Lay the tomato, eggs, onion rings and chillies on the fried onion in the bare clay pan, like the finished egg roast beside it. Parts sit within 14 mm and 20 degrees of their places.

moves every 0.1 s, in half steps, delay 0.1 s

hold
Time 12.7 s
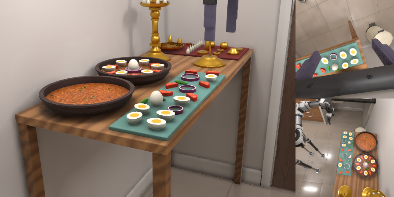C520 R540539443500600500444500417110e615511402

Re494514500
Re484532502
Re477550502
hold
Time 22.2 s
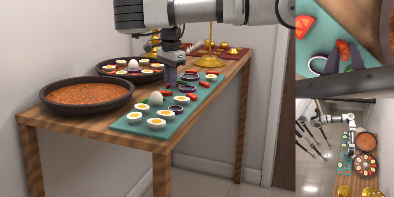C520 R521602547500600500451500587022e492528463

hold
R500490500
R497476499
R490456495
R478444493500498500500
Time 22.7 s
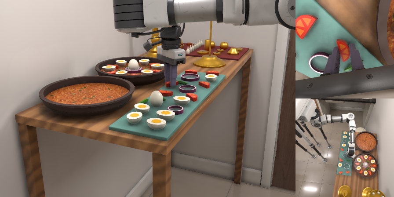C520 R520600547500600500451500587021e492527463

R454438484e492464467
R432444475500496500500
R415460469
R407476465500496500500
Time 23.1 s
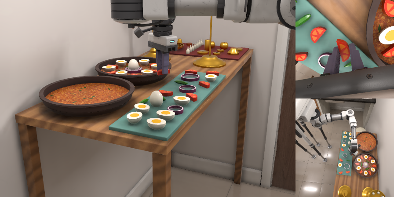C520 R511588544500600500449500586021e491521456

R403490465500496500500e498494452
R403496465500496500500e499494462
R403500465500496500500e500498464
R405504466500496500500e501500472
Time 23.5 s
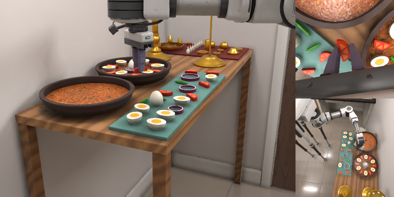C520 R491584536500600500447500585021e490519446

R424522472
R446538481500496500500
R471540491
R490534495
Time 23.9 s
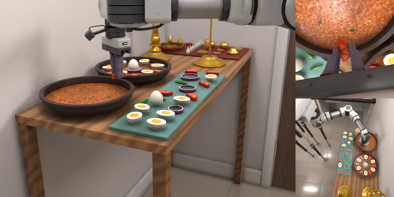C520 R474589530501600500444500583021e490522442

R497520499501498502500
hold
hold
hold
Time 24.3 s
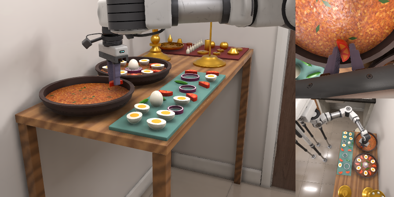C520 R473593530500600501443500582021e490525442

R499514504
R500528506
R499526504
R500514500500500500510
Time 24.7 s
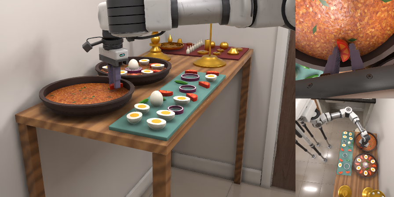C520 R473597531500600500443500582021e490526442

R500504500
hold
hold
R500498500
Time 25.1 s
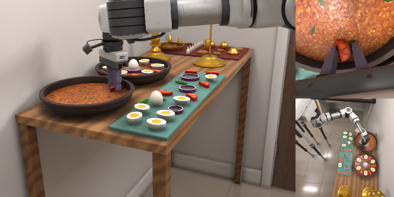C520 R473598531500600500443500582031e490527443

R500484500e500486500
R503466501e499478503
R512452509500506500500e498470507
R526450518500514500500
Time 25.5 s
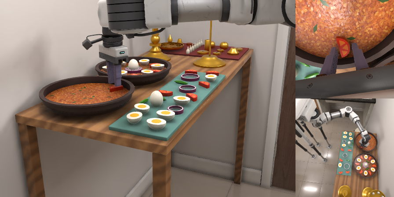C520 R473593531500600500443500583031e490525443

R548458538500520500500
R567476557500522500500
R578490566498524501500e502490561
R580496565500524500500e504490566
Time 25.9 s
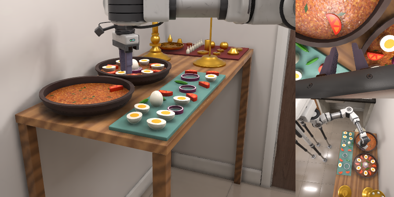C520 R486586542500600500459500591031e490520452

R580498565500524500500
R580500565500524500500
R580502565499526498500
R580500565499526498500e518502574
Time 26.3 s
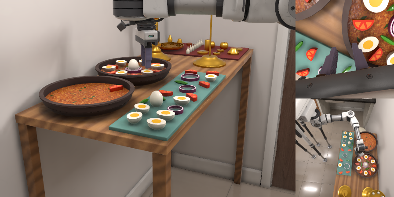C520 R502586554500600500474500596031e492520463

R580498565500524500500e521496571
R580500565503524501500e524500574
R580500565502524499500e528504573
R580500565500524500500e536498578
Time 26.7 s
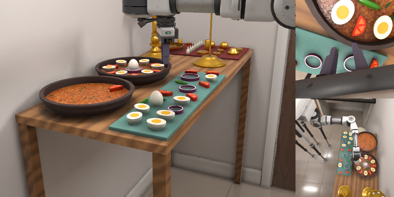C520 R519585568500600500492500600031e496521479

R580502565500524500500e538504578
R580502563500524500500e542506572
R571506557502524499500e540504564
R559512547502524499500
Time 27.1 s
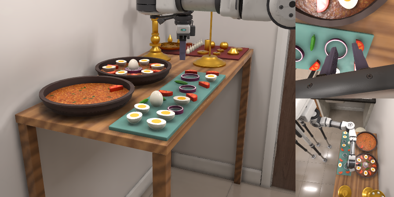C520 R536586582500600500510500599031e504521496

R542514534500524500500
R527516522500524500500
R512512511500516500500
hold
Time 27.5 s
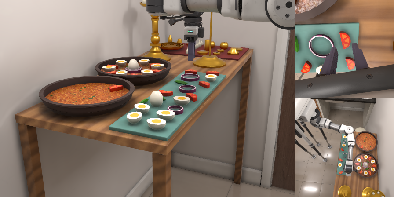C520 R544589589500600500527500596031e511523505

hold
R500522500
R500544500
R500554500e503522501
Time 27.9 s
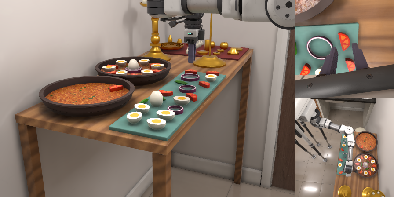C520 R544592589500600500528500596031e511525505

R498550501
R500536500
R500522500
R500510500
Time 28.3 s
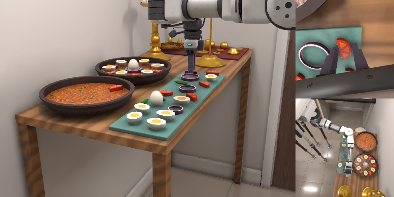C520 R544601589500600500528500596031e512529506

hold
hold
R500500500500500500497
R500500500500500500496
hold
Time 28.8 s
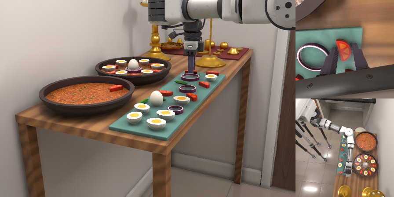C520 R544602589500600500528500596031e512530506

hold
R500500500500500500497
hold
hold
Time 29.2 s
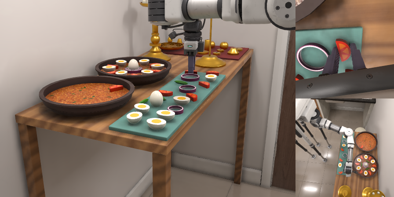C520 R544602589500600500528500596024e512530506

hold
R500500500500500500497
R500500500500500500496
hold
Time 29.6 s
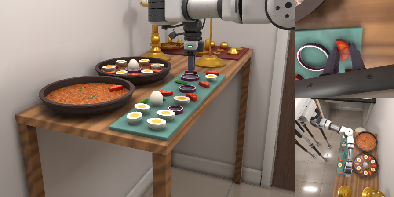C520 R544602589500600500528500596022e512530506

hold
R498488501
R496474499500498500500
R485456495500490500500
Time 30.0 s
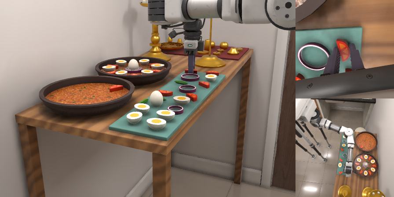C520 R544601589500600500528500596021e512530506

R471446485500480500500e479468478
R448446472500466500500e469468460
R423454462500454500500e460472446
R410470456500448500500
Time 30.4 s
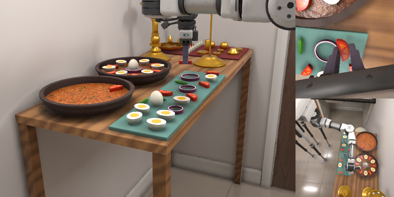C520 R535589585500600500509500600021e508524501

R404488451500448500500
R402494452500448500500
R402500450500448500500e468496439
R402500452500450500500e473494442
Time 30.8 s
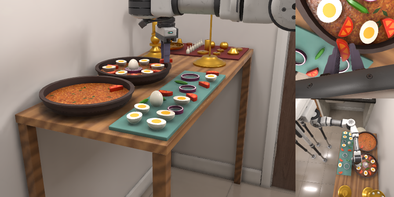C520 R515587574500600500470500595021e499523487

R400500453500450500500e477496442
R402502452500448500500e480500450
R402500452498448501500e485498452
R402500450498450501500e487500456
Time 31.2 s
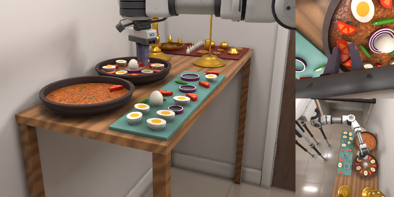C520 R494587564500600500436500577021e494522475

R404500449500450500500e488500460
R404500451500448500500e491500463
R402500452500448500500e493498469
R402500452500448500500
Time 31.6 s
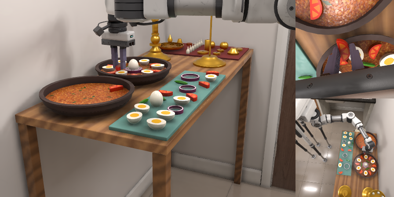C520 R473587553500600500412500548021e492522466

R405502453500450500500
R418510459498450501500
R435520468499450503500
R462528482501458502500e501510496
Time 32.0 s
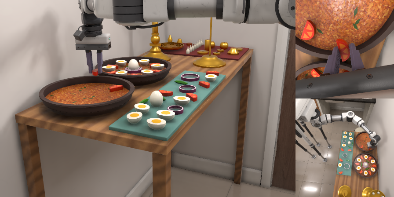C520 R454588544501600500401501511021e491523462

R484530491501470502500e499510498
R497520497500484500500e500506500
R500508500500494500500
hold
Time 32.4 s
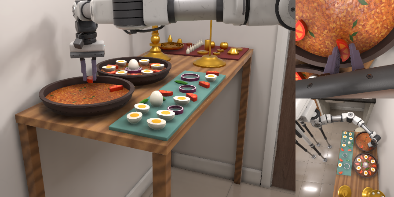C520 R450593542500600500400500492021e491526462

hold
R501514502
R499528504
R499526504
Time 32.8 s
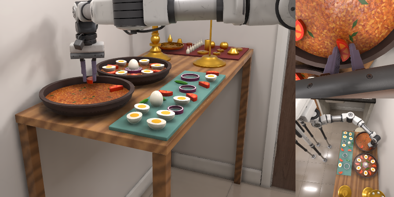C520 R450595542500600500400500492021e491526462

R500514500500500500510
R499504498
hold
hold
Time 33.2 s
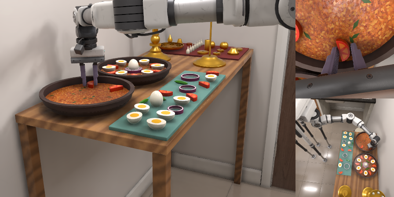C520 R450598542500600500400500492031e492528463

R500498500
R500484500500502500500
R503468501500506500500
R515452505500518500500
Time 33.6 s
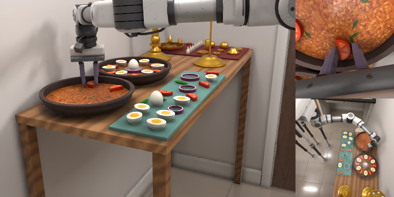C520 R450596542500600500400500493031e492528463

R532446512500530500500
R559458522500538500500e498472494
R580474529500538500500e499478498
R592488533500538500500e499490504
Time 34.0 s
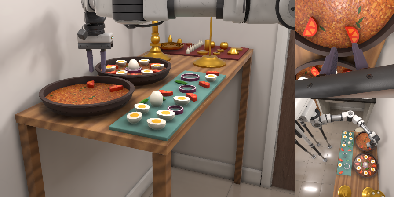C520 R459586546500600500401500516031e491522461

R592496533500538500500e501498510
R593500535500538500500e503500514
R595502534499538498500e504500524
R595500534499538498500e506496528
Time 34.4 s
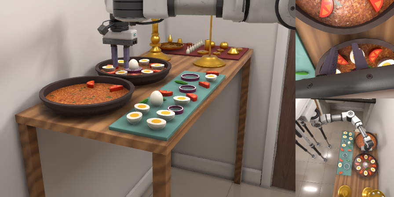C520 R479585553499600500410499543031e492521463

R592500533500538500500e506500530
R592500533500538500500e508502535
R592500533499538498500e509502537
R592500533499538498500
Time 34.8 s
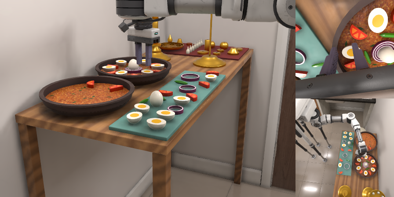C520 R500585560500600500425500566031e493521469

R595500534500538500500
R595500534500538500500
R595500534500538500500
R594500532500538500500
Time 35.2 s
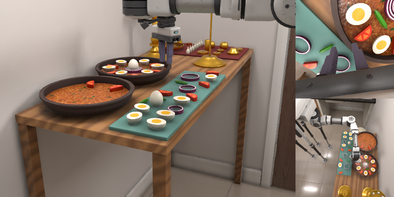C520 R520585567500600500447500585031e496522479

R592500533500538500500
R592500533501538497500e529490558
R595500534501538497500e533488556
R592502533500538500500e538494561
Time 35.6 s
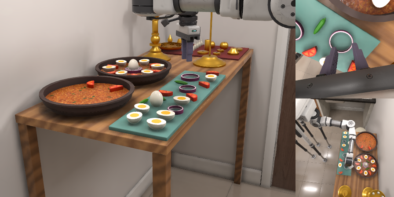C520 R540585574500600500473500596031e502522491

R590504534500538500500e540504560
R583506530500538500500e540506552
R570510524500538500500e535504545
R548514517500538500500
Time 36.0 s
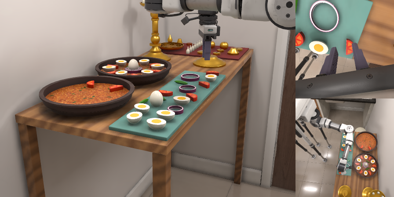C520 R559587581500600500502500600031e510522504

R529516511500534500500
R515512505502522499500
hold
hold
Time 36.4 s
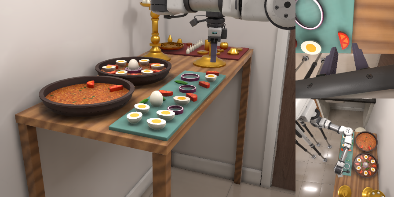C520 R564589583500600500522500597031e514523509

R499522498
R499544498
R497554499
R498548501e503518501
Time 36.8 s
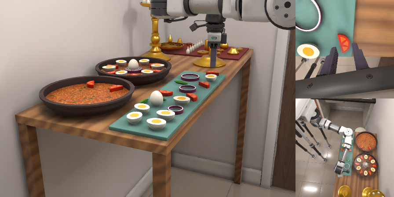C520 R564595583500600500522500597031e514526508

R498536501
R500522500500500500500
R500512500
R500504500
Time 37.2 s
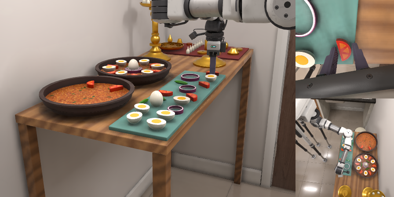C520 R564602583500600500522500597031e515529508

hold
R502498499500500500497
R500500500500500500496
R500500500
hold
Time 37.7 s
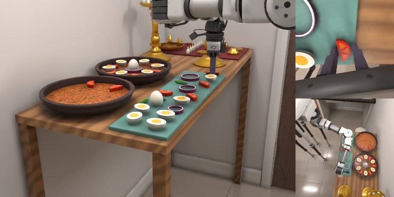C520 R564602583500600500522500597027e515530509

R500500500500500500497
hold
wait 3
R500500500500500500497
R500500500500500500496
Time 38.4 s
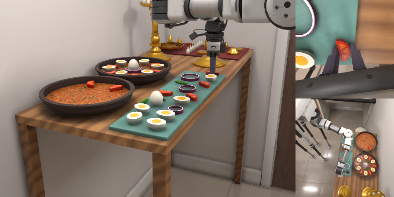C520 R564602583500600500522500597024e515530509

hold
hold
R497488499
R495474498500498500500
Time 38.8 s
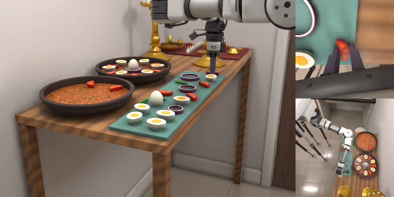C520 R564602583500600500522500597021e515530509

R480460492500488500500
R463452486500476500500
R438454473500460500500e464476460
R415466464500448500500e454476442
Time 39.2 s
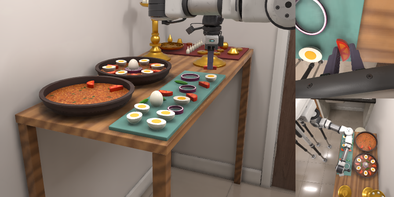C520 R560594581500600500514500599021e512526505

R403480460500442500500e451482433
R399492460500440500500e454492431
R398496458499440498500e460496429
R398498458500440500500
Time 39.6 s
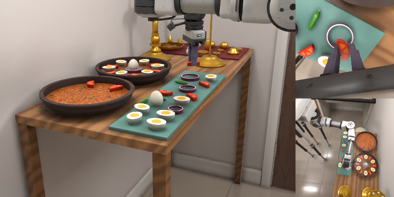C520 R537589572500600501467499594021e500522488

R398500458498440501500
R399502460498440501500
R398502458500440500500e478500438
R400500457500440500500e481492441
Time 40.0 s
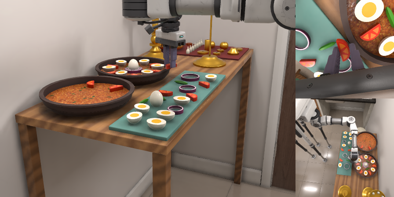C520 R516589563500600500429500570021e494523474

R400500457500440500500
R399500460500442500500
R398500458500442500500
R398500458498440501500e493494462
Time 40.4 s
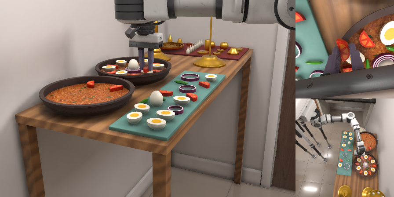C520 R497589555501600500407500538021e492523465

R400500457498440501500
R401500459501440502500
R401500459501440502500
R398500458500442500500e498500484
